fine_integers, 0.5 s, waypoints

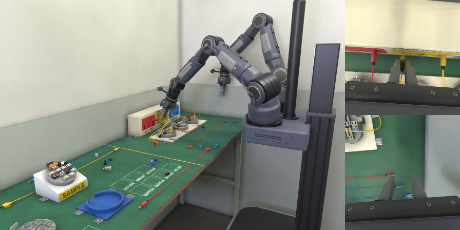R 424 -321 172, 9 0 -100, 0 -100 0, 34. L 663 53 79, 45 0 -89, -2 -100 -1, 9. Base. Camera -164 1402 483, 48 -85 -24, -87 -49 -1
42427,-32051,17182,-31362,-40,-1340,3371,66288,5275,7912,-30509,337,-7334,912,0,0,0

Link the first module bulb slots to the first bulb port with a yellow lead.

42375,-32046,17204,-31361,-38,-1338,3371,68258,5274,8034,-30503,334,-7386,0,-34,0,2
